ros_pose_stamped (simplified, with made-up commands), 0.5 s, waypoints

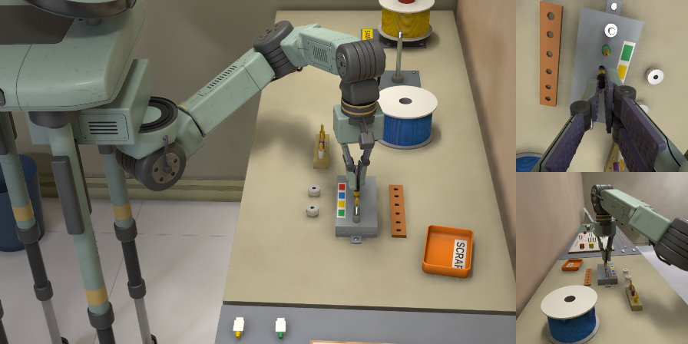R 641 -94 808, 0 0 -100, -99 -17 0, 5. Base. Camera 579 -1369 1719, -8 81 -58, 100 7 -4
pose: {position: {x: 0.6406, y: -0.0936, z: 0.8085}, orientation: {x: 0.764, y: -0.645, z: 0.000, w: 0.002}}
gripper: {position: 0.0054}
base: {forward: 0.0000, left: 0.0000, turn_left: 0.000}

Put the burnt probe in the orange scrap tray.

pose: {position: {x: 0.6525, y: -0.1028, z: 0.8476}, orientation: {x: 0.764, y: -0.645, z: 0.000, w: 0.002}}
gripper: {position: 0.0004}
base: {forward: -0.0002, left: 0.0001, turn_left: 0.000}
